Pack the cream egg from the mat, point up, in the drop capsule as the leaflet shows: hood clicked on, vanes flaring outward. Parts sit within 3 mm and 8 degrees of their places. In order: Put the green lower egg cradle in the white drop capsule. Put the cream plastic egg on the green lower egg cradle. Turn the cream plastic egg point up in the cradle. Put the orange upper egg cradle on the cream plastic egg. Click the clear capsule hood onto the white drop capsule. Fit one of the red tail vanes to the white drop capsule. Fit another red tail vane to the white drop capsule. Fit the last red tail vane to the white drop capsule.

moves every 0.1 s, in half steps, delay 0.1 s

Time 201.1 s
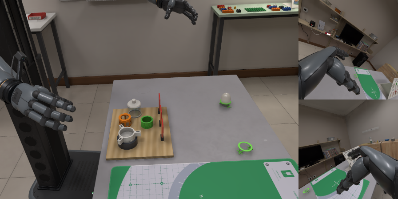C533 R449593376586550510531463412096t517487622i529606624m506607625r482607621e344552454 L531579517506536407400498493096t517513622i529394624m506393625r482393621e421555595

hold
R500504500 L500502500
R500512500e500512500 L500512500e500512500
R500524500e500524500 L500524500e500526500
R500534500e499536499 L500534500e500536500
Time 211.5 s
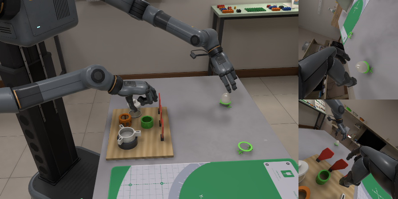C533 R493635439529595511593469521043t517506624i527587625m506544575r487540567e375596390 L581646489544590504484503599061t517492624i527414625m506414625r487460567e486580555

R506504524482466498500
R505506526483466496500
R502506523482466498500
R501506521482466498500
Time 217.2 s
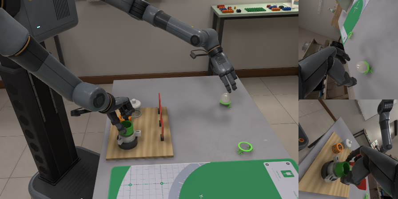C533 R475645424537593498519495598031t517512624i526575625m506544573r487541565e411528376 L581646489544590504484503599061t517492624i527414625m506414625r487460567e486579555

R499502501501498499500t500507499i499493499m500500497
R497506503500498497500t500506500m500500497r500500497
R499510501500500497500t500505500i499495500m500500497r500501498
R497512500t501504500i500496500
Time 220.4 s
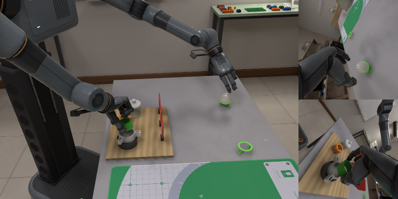C533 R475645424539592499518494598030t517513623i526575625m506544569r487541562e409529375 L581646489544590504484503599061t517492624i527414625m506414625r487460567e486579555

Rt501502500m500500502r500500502
R501502501504500504500t500502500
R501504501507500510500m500500502r500500502
R503506500508500512500
R504506499508500512500
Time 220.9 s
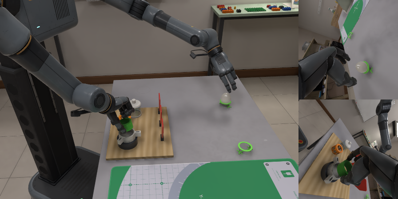C533 R475645424536593501519492598031t517512623i526575625m506544571r487541564e413527377 L581646489544590504484503599061t517492624i527414625m506414625r487460567e486579555

R504506499509500513500m500500501e530498521
R503506497509500513500r500500501e517512509
R500508497509500513500e507518502
R501506499511500512500e507518502
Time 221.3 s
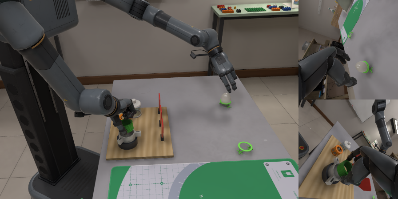C533 R475647424528596506520488597031t517512623i526575625m506544573r487541564e420526382 L581646489544590504484503599061t517492624i527414625m506414625r487460567e486579555

R501504499509500510500i500498500e508516503
R500504500505500509500t500502500
hold
R500500500m500500501
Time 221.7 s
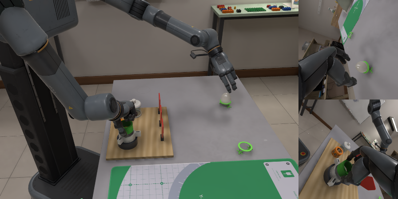C533 R475648424519597513521483596031t517512623i526575625m506544573r487541565e421529383 L581646489544590504484503599061t517492624i527414625m506414625r487460567e486580555

hold
hold
hold
hold
R501502499501500499500e493512493
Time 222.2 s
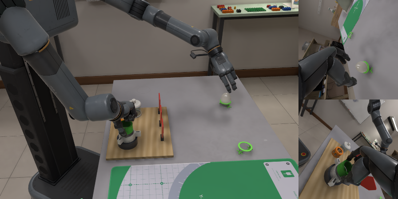C533 R475648424519597513521483596031t517512623i526575625m506544574r487541565e422529383 L581646489544590504484503599061t517492624i527414625m506414625r487460567e486580555

R503506497e491518490
R502510496501500499500e492518491
R500510500e495516494
R500512500e495518494
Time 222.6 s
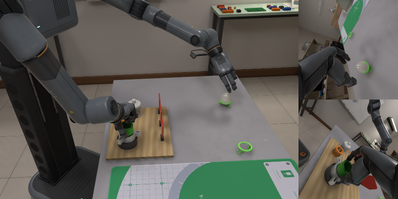C533 R476649424519597514521482596031t517512623i526575625m506544574r487541565e420532381 L581646489544590504484503599061t517492624i527414625m506414625r487460567e486579555

R500514500e495520494
R500516500e496520496
R499520499e496526496
R500522500e497526497
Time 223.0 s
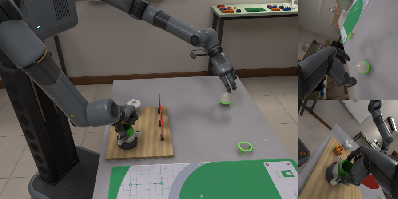C533 R476652424520597514521482596031t516512623i526574625m506544574r487541565e419535380 L581646489544590504484503599061t517492624i527414625m506414625r487460567e486580555

R500522500e497524497
Rt502506500i500500499m500500501r500499502e496516496
Rt501506500i500495499r500499501
Rt500509500i499491499m500500498r500500498
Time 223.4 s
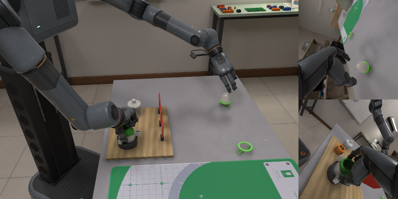C533 R476654424520597514521482596034t516511623i526578625m506544574r487540566e418538379 L581646489544590504484503599061t517492624i527414625m506414625r487460567e486579555

Rt500508500m500500497r500500497
R501506501r500500497
R500498500t501508500m500500497r500500497
R500486500e493490495
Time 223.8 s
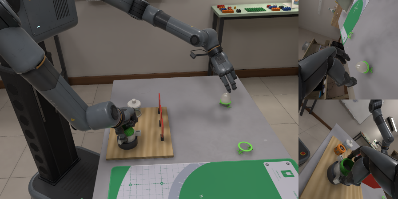C533 R476654424520597514521482596033t516511624i526576625m506544571r487540563e418538379 L581646489544590504484503599061t517492624i527414625m506414625r487460567e486579555

R500472500m500500497r500500497e482484489 L500500500
R500464500m500500497r500500497e482484489
R499470501m500500497r500501498e483486491
R500478500m500500497r500501498e489490494
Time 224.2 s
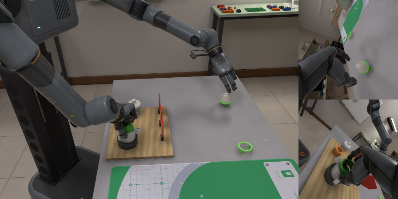C533 R476648424520597514521482596033t515511624i526576625m506544568r487540560e415536377 L581646489544590504484503599061t517492624i527414625m506414625r487460567e486580556

R499496501m500501498r500501499e493506495
R501508499r500501499e493514495
Le501498501
R500502500
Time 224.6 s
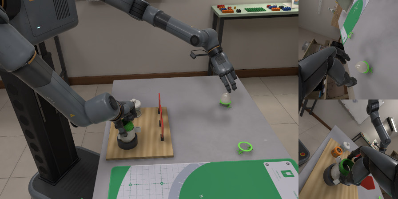C533 R476648424520597514521482596033t515511624i526576625m506545565r487542558e413536376 L581646489544590504484503599061t517492624i527414625m506414625r487460567e486580556

hold
hold
hold
hold
